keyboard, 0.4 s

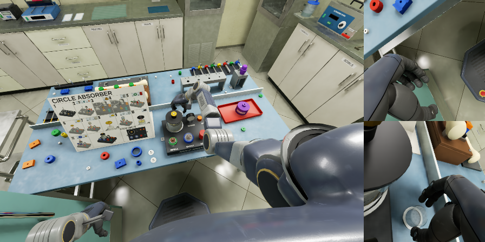R -15 699 547, 0 100 0, -93 0 37, 44, tips 15 17 124, 24 76 125, 6 76 125, -10 40 62, -22 40 56. L -278 645 -31, 15 88 -44, 28 -47 -84, 40, tips 15 -19 124, 21 -74 125, 4 -74 126, -12 -75 122, -27 -77 109. Base. Head -18 56. Camera 738, 0 83 55, 100 0 0

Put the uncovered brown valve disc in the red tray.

R> a3 r82 s19 e5 x6 thumb 0 4 0 index 0 -5 0 middle 0 -3 0 ring 0 0 4 little 1 -1 3
